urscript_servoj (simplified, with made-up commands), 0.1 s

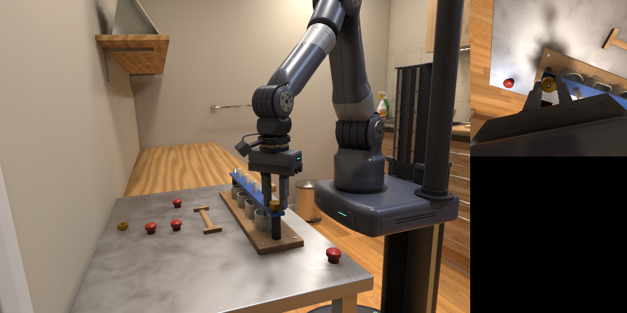R joints -24 26 103 0 51 168, 401 154 105, 0 0 -100, 59 -81 0, 30. Torso joints 529. Base. Camera 644 725 342, -26 -95 -20, -96 27 -6
servoj([-0.4234, 0.4538, 1.8019, -0.0009, 0.8853, 2.9347])
rq_move(186)
set_torso([0.529])
set_base([0.000, 0.000, 0.0000])

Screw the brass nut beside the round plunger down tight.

servoj([-0.4236, 0.4561, 1.8032, -0.0016, 0.8820, 2.9352])
rq_move(153)
set_base([0.000, 0.000, 0.0004])
